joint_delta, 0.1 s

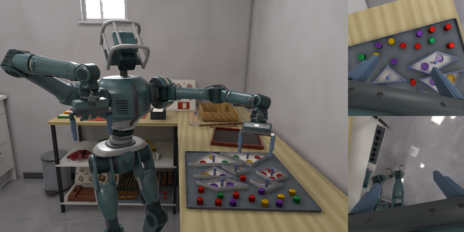R joints -21 128 34 112 -54 83 -141, 383 -291 291, 0 0 -100, 0 -100 0, 110. L joints 92 35 -87 49 -73 77 -54, 656 264 181, 22 -36 -91, -91 -41 -6, 110. Torso joints 437. Base. Camera 1216 -552 583, -78 57 -26, 59 81 1

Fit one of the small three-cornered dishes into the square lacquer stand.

L477508495434490460574500 B500500500
